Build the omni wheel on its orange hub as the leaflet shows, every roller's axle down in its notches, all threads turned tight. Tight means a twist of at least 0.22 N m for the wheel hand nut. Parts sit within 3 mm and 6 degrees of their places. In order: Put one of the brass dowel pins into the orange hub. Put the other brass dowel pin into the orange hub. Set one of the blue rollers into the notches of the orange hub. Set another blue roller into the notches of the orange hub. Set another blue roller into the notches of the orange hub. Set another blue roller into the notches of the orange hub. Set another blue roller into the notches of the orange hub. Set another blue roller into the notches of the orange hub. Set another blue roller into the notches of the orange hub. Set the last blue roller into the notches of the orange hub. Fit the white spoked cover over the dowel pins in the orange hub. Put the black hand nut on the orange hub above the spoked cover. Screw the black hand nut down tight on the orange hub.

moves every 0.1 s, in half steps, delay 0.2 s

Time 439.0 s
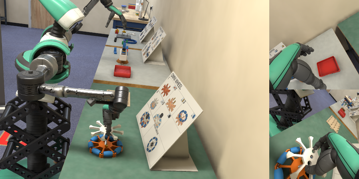C522 R490646492499600504473496596036t515508624i515572625m506545563r490543556l478542551e419601478 L476578704501600500402501480096t515512623i521394624m504394625r487393622l472396602e403590732

hold
hold
hold
Rt500523497i503481495
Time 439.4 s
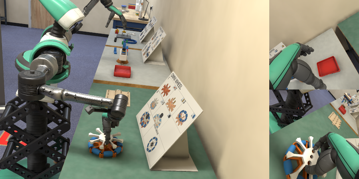C522 R490651488499600503475497597036t515508624i515572625m506545563r490543556l478542551e420601478 L476578704501600500402501480096t515512623i521394624m504394625r487393622l472396602e403590732

hold
R501504502
R503508501497500499500
R503508501
R500506500
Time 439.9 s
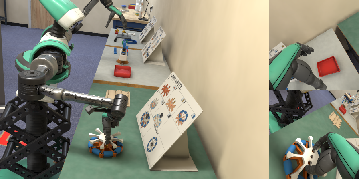C522 R490651488499600503475497597035t514509624i515573625m506545563r490543556l478542551e420601478 L476578704501600500402501480096t515512623i521394624m504394625r487393622l472396602e403590732

R498508501
R499510498
R500508500
R500510500
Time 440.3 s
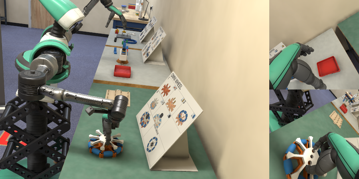C522 R490653488500600502474498597035t514509624i515573625m506545563r490543556l478542551e420601478 L476578704501600500402501480096t515512623i521394624m504394625r487393622l472396602e403590732

R500508500
R500508500
R500508500
R500508500t502522498
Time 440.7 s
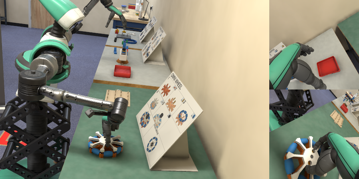C522 R490655488499600502474498597035t514509624i515573625m506545563r490543556l478542551e420601478 L476578704501600500402501480096t515512623i521394624m504394625r487393622l472396602e403590732

R500508500
R500508500
hold
hold
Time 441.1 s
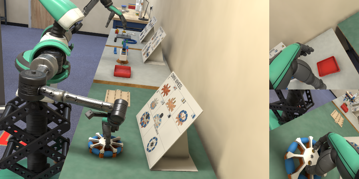C522 R491657488500600502475498597035t514508624i515573625m506545563r490543556l478542551e420601478 L476578704501600500402501480096t515512623i521394624m504394625r487393622l472396602e403590732

hold
hold
hold
hold
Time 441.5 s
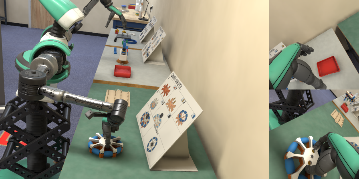C522 R491657488500600502475498597035t514508624i515572625m506545563r490543556l478542551e420601478 L476578704501600500402501480096t515512623i521394624m504394625r487393622l472396602e403590732

hold
hold
hold
hold
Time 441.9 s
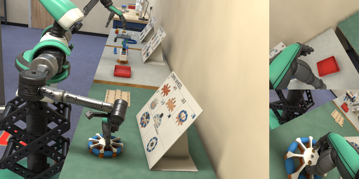C522 R491657488500600501474499597035t515509624i515573625m506545563r490543556l478542551e420601478 L476578704501600500402501480096t515512623i521394624m504394625r487393622l472396602e403590732

R499504498504500503500
R501504497509502504500
Rt503522497
R501506497
hold
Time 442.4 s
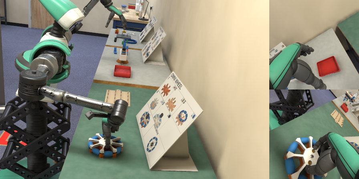C522 R491657488499600503475497597035t514509624i515573625m506545563r490543556l478542551e421601478 L476578704501600500402501480096t515512623i521394624m504394625r487393622l472396602e403590732

hold
hold
Rt500513500i501488498
R498502501t500502500i500498500
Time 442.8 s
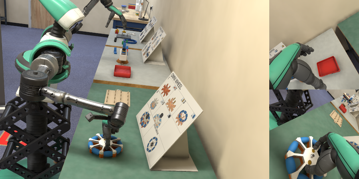C522 R491658488498600505475495597035t516509624i515573625m506545563r490543556l478542551e421601478 L476578704501600500402501480096t515512623i521394624m504394625r487393622l472396602e403590732

Rt500499500i500501500
R500498500t500499500i500501500
R500488500t500499500i500502500
R501472502501504502500t500498500i500502500
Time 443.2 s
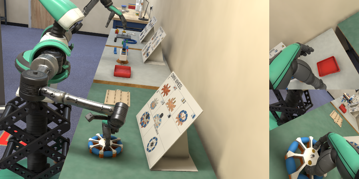C522 R491658488498600505475495597038t515507624i515575626m506545563r490543556l478542551e421601478 L476578704501600500402501480096t515512623i521394624m504394625r487393622l472396602e403590732

R504456516500522500500t500494500i500510500m500499503r500498502l500499502
R509450536500542500500t500495500i500512500m500499507r500499504l500499503e463502498
R515458566500558500500t500499500m500498507r500497504l501498506e448504499
R521476592500566500500t500503500m500500506r500499506l501499503e449504501
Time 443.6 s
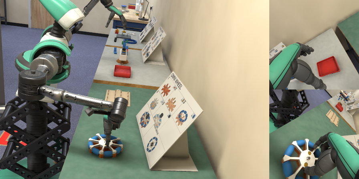C522 R491652490498600505485495599045t515503624i515581626m506544565r490542557l478541552e420601478 L476578704501600500402501480096t515512623i521394624m504394625r487393622l472396602e403590732

R526490606498572501500t499504500m500500504r500499503
R528498609500574500500m500501503r500500502l500500502
R528500609500574500500t500502500r500500502
R527500607499572498500m500500501
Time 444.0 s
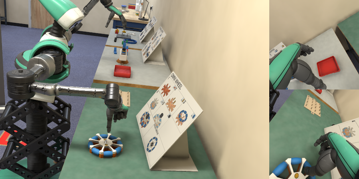C522 R496648508500600504530497595046t515505624i515588626m506543572r490540562l478540556e410601478 L476578704501600500402501480096t515512623i521394624m504394625r487393622l472396602e402590732

R526500606497570499500m500500501r500500502l500500502
R524500602499568498500r500500502e520488499
R525500599500566500500
R526498597499564498500l501499501
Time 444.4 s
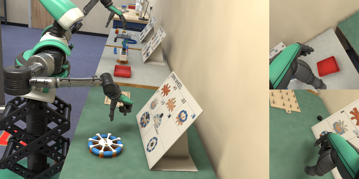C522 R501648529501600502572498570045t515506624i515588626m506544574r490540565l478540558e407598479 L476578704501600500402501480096t515512623i521394624m504394625r487393622l472396602e402590732

R525500599499564498500
R528500605499568498500
R531500607499572498500
R532498609497574499500
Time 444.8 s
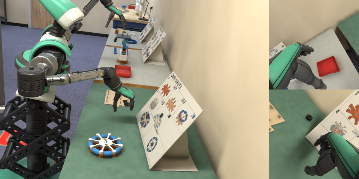C522 R506648548501600502595498532045t515506624i515588626m506544574r490540566l479539560e419598478 L476578704501600500402501480096t515512623i521394624m504394625r487393622l472396602e402590732

R531498607498574501500
R530500610498574501500
R532500609498574501500e660524650
R532500609498574501500e633496659
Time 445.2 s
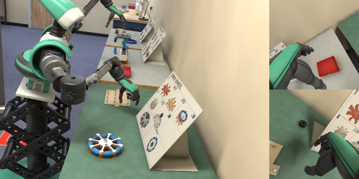C522 R512647570501600501598499482045t515506624i515588626m506544574r490540566l479539560e455605489 L476578704501600500402501480096t515512623i521394624m504394625r487393622l472396602e402590732

R546498596496572502500e600468656
R565498572498572501500e569450638
R586496533498572501500e540444607
R596498490500572500500e521448574
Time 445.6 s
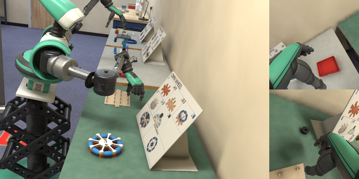C522 R520648590500600500578500437045t515506624i515588626m506544574r490540566l479539560e482606519 L476578704501600500402501480096t515512623i521394624m504394625r487393622l472396602e403590732

R598498460500572500500e511450557
R595504448502572499500e508460556
R582508454502568499500e507472564
R561518465502562499500e506488566
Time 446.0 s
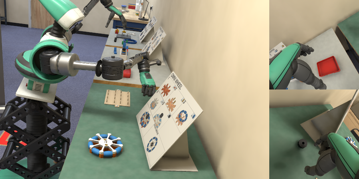C522 R539648588499600499537500407045t515506624i515588626m506544574r490540566l479539560e487595537 L476578704501600500402501480096t515512623i521394624m504394625r487393622l472396602e403590732

R538524479500544500500e502500553
R517524489499522498500e500504527
R504522496
hold
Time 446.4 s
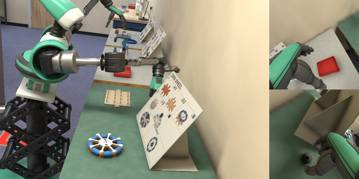C522 R550651582499600500501500400045t515506624i515588626m506544574r490540566l479539560e488592549 L476578704501600500402501480096t515512623i521394624m504394625r487393622l472396602e402590732

hold
hold
R492510506t500503500i500498500
R487520509t500505500i500496500
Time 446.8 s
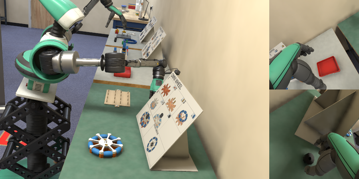C522 R550653582500600500500500400045t515506624i515588626m506544574r490540566l479539560e489593550 L476578704501600500402501480096t515512623i521394624m504394625r487393622l472396602e402590732

R487528506t500505500
R495526503t500505500i500496500
R500522500t500504500i500496500
R500516500t500504500i500496500
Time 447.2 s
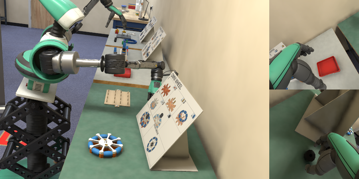C522 R548657583500600500500500400039t515511624i515584626m506544574r490540566l479539560e489594550 L476578704501600500402501480096t515512623i521394624m504394625r487393622l472396602e402590732

R500508500t500504500i500495500
Ri500495500
Rt500503500i500495500
Rt500503500i500494500
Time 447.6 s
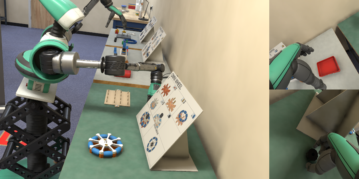C522 R549660583500600500500500400031t515515624i515579626m506544574r490540566l479539560e489596550 L476578704501600500402501480096t515512623i521394624m504394625r487393622l472396602e402590732

Rt500504500i500494500
Rt500504500i500494500
Rt500504500i500494499
Rt500504500i500493499
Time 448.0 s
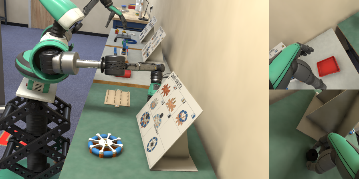C522 R549660583500600500500500400024t515519624i515572626m506544574r490540566l479539560e489596550 L476578704501600500402501480096t515512623i521394624m504394625r487393622l472396602e402590732

hold
R499498498t501512498i502488497m500500497r500500498l500500498
R499488498t502519496i503481495r500500497
R498474501500496500500t502520495i503481494m500500497r500500497l501500497
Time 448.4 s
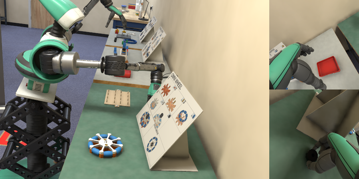C522 R549660583500600500500500400021t515520625i515569625m506544574r490540566l479539560e489596550 L476578704501600500402501480096t515512623i521394624m504394625r487393622l472396602e402590732

R495454503500478500500t501521495i502480494m500500497r500500497
R484440508500458500500m500500497r500500497l501501497
R459442521502440499500m500500497r500500497e486446440
R433454536502430499500m500500497r500500497l500500498
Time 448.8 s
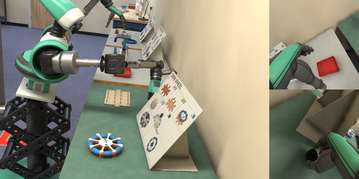C522 R548654583500600500509500400020t515521624i515568625m506544570r490540562l479539556e489593548 L476578704501600500402501480096t515512623i521394624m504394625r487393622l472396602e402590732

R415474545500426500500m500500497r500500497l500500498
R408488544500426500500
R403498526499426503500m500500497r500501498l500501498e478480437
R405498498501426502500e470486417
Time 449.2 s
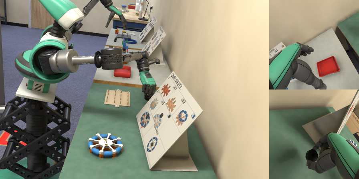C522 R535646590500600500554500416020t515521624i515568625m506544566r491540559l479540553e485584536 L476578704501600500402501480096t515512623i521394624m504394625r487393622l472396602e403590732

R422498456501426502500e448494387
R442498424501426502500m500501499r499501499l500501499
R461498403501426502500
R467500398501426502500
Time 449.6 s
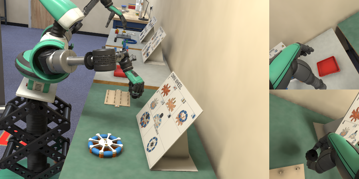C522 R518646588500600500589500454020t515521624i515568625m506544563r491541557l479541552e479582520 L476578704501600500402501480096t515512623i521394624m504394625r487393622l472396602e402590732

R471498398501426502500r500502499
R474498399500426500500
R474496399500426500500
R475496396500426500500
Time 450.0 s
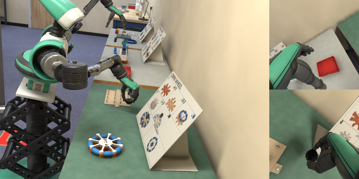C522 R511646568499600500600501504020t515521624i515568625m506545563r490542556l478542551e455591491 L476578704501600500402501480096t515512623i521394624m504394625r487393622l472396602e402590732

R475496396502426499500e367578475
R475498396502426499500e398566493
R476498398502430499500e424550500
R475498396500440500500e446536504
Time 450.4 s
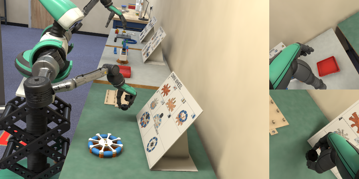C522 R506645547500600500586500552020t515521624i515568625m506545563r490543556l478542551e425607479 L476578704501600500402501480096t515512623i521394624m504394625r487393622l472396602e402590732

R475498396498464501500
R473496397
R472498395
R472498395499498503500e464520509
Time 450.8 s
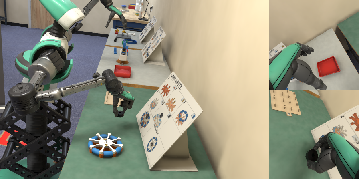C522 R501644527501600501564499577020t515521624i515568625m506545563r490543556l478542551e412616480 L476578704501600500402501480096t515512623i521394624m504394625r487393622l472396602e402590732

R475498396e475518508
R475498396e481516507
R477500400t500521495
R476504407
